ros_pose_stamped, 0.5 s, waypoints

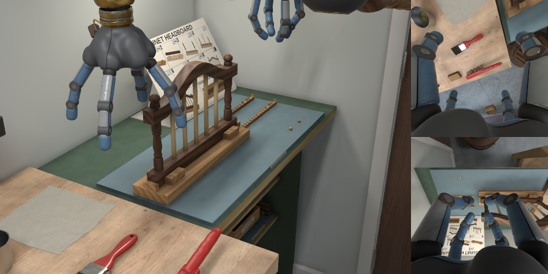R 506 -210 361, 1 0 -100, 91 42 1, 42, tips 0 -31 179, 31 0 179, 0 31 179, -31 0 179. L 745 382 349, 0 0 -100, 0 -100 0, 195, tips 0 110 179, 110 0 179, 0 -110 179, -110 0 179. Base. Camera 399 1294 777, 18 -88 -44, -98 -20 -1
right_pose: {position: {x: 0.5058, y: -0.2099, z: 0.3607}, orientation: {x: 0.540, y: 0.842, z: 0.002, w: 0.004}}
right_gripper: {position: 0.0417}
right_thumb: {thumb_x: 0.0000, thumb_y: -0.0307, thumb_z: 0.1791}
right_index: {index_x: 0.0311, index_y: -0.0001, index_z: 0.1789}
right_middle: {middle_x: 0.0001, middle_y: 0.0306, middle_z: 0.1786}
right_ring: {ring_x: -0.0307, ring_y: 0.0000, ring_z: 0.1791}
left_pose: {position: {x: 0.7453, y: 0.3822, z: 0.3494}, orientation: {x: 1.000, y: 0.000, z: -0.001, w: 0.001}}
left_gripper: {position: 0.1954}
left_thumb: {thumb_x: 0.0000, thumb_y: 0.1097, thumb_z: 0.1788}
left_index: {index_x: 0.1098, index_y: 0.0000, index_z: 0.1788}
left_middle: {middle_x: 0.0000, middle_y: -0.1098, middle_z: 0.1788}
left_ring: {ring_x: -0.1098, ring_y: 0.0000, ring_z: 0.1788}
base: {forward: 0.0000, left: 0.0000, turn_left: 0.000}

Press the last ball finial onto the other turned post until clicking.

right_pose: {position: {x: 0.5032, y: -0.2096, z: 0.3603}, orientation: {x: 0.540, y: 0.842, z: 0.000, w: -0.001}}
right_gripper: {position: 0.0428}
right_thumb: {thumb_x: 0.0000, thumb_y: -0.0313, thumb_z: 0.1785}
right_index: {index_x: 0.0313, index_y: -0.0001, index_z: 0.1784}
right_middle: {middle_x: 0.0001, middle_y: 0.0314, middle_z: 0.1787}
right_ring: {ring_x: -0.0307, ring_y: 0.0000, ring_z: 0.1787}
left_pose: {position: {x: 0.7459, y: 0.3820, z: 0.3497}, orientation: {x: 1.000, y: 0.000, z: -0.001, w: 0.001}}
base: {forward: 0.0001, left: -0.0001, turn_left: 0.000}
